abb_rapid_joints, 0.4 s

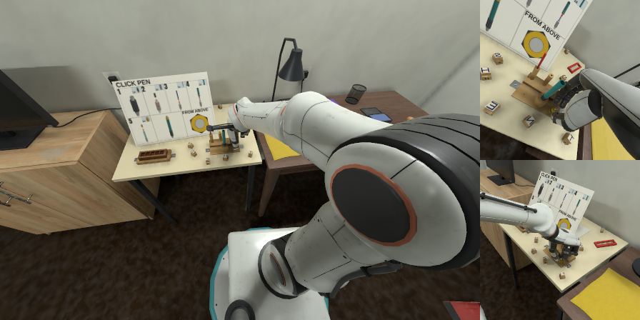R joints -16 -4 126 -27 28 22, 558 137 47, -1 0 -100, 100 5 -1, 20, tips 21 46 176, 33 87 178, 9 87 178, -14 57 94, -30 55 84. Torso joints 305. Base. Camera 16 151 605, 62 -5 -78, -7 -100 0
MoveAbsJ [-16.3,-4.1,125.7,-26.8,27.7,22.0], vmax, fine, tool0;
g_MoveTo 19.9;
Set_thumb [21.2,46.2,176.1];
Set_index [33.5,87.5,177.9];
Set_middle [8.7,87.2,178.3];
Set_ring [-13.7,56.9,93.5];
Set_little [-30.0,55.4,84.2];
Set_torso [305.0];
Set_base [0.0,0.0,0.0];

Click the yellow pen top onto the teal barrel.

MoveAbsJ [-16.1,-2.7,127.0,-27.2,24.5,23.9], vmax, fine, tool0;
g_MoveTo 20.1;
Set_thumb [21.3,46.0,176.2];
Set_middle [8.7,88.0,178.5];
Set_ring [-13.8,56.9,93.1];
Set_little [-29.7,55.4,84.1];
Set_base [0.2,0.0,0.0];
